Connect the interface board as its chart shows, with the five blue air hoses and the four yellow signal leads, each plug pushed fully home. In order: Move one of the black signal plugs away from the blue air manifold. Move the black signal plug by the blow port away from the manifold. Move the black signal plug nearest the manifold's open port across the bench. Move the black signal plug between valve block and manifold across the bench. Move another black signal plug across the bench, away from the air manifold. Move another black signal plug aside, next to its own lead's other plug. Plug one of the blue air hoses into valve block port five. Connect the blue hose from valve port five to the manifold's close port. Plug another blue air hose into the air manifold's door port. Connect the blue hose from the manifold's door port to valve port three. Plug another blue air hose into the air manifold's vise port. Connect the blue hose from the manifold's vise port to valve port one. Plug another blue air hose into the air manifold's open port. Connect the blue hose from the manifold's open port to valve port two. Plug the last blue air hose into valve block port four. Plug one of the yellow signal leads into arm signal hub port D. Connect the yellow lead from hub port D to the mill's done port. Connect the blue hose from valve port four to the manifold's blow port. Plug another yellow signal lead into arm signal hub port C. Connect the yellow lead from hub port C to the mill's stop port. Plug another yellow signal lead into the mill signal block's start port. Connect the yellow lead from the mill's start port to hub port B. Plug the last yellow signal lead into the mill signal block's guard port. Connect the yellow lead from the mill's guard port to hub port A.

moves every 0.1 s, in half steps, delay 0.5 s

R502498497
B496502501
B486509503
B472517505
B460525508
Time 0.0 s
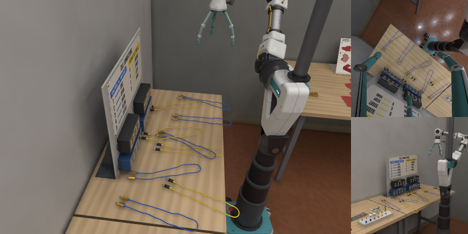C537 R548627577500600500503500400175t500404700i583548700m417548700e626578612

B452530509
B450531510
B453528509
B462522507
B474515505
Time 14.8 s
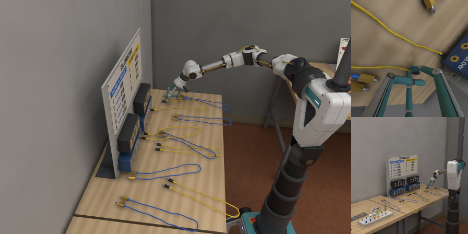C537 R489758631449586497414449495024t500541669i507502698m493502698e611663612

R502496497i513506499m489505498
Ri507503501m494503500
Ri498500501m501500502
Ri495499502m504499503
Ri495498501
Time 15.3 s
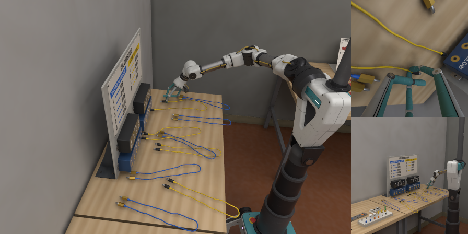C537 R489758631450587498414450496025t500541669i507503698m492504698e611663612

hold
Rm502500500
Ri499500500m501500500
hold
hold
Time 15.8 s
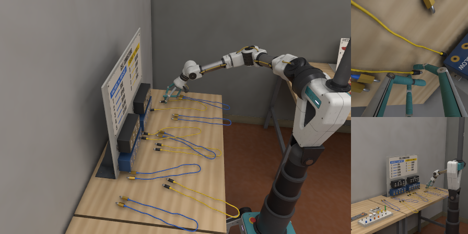C537 R489758631450587498414450496039t500541669i517509699m483508699e611663612

hold
R502474497
R500450493
R495420482
R490404466500498500500
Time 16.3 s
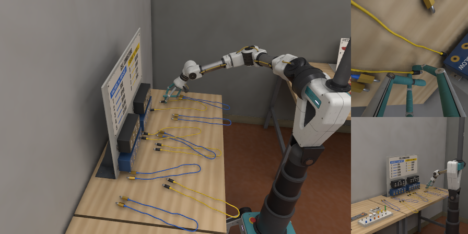C537 R489758631450587498414450496035t500541669i513507699m486508700e611663612

R480398445500496500500
R473404430500494500500
R464436412500490500500e471496492
R456470401500486500500
R451506405500486500500
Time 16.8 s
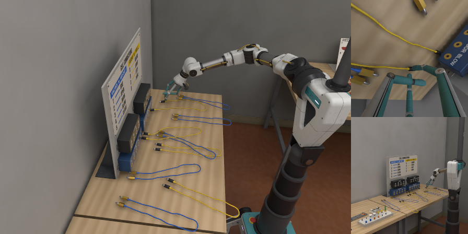C537 R489753631450586498414450496035t500541669i513507699m486508700e612660613

R450526421
R458538449
R467538474
R481526489
R492512497
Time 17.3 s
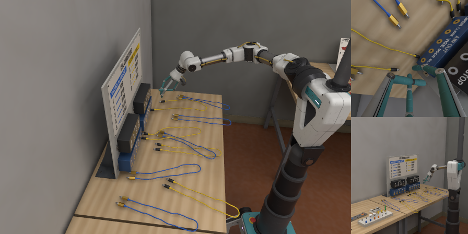C537 R482738615450586495414450491035t500541669i513507699m486508700e610657613

hold
hold
hold
R501518498500494500500
R500540500500490500500
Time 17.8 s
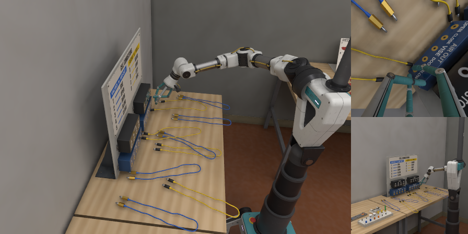C537 R474745607450587493414450488035t500541669i513507699m486508700e602663608

R499560502500486500500
R496564502500486500500
R494556501
R493540500
R494524498
hold
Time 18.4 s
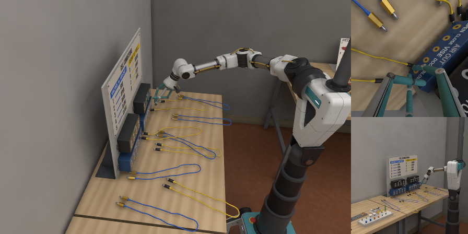C537 R474747607451587492415450486035t500541669i513507699m486508700e601665607

hold
hold
hold
Ri487493497m513492497
hold
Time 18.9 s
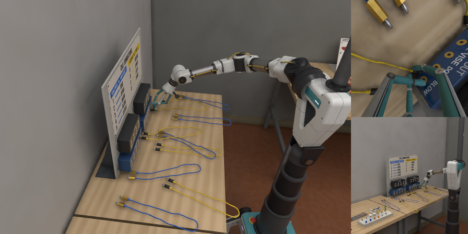C537 R472758607451587489416450481035t500541669i513507699m486508700e597670603

Rm513493496
Ri486494495m518491493
Ri480492492m523490490
Ri475492489m525491489
Ri473494489m526493489
Ri472497488m527495488
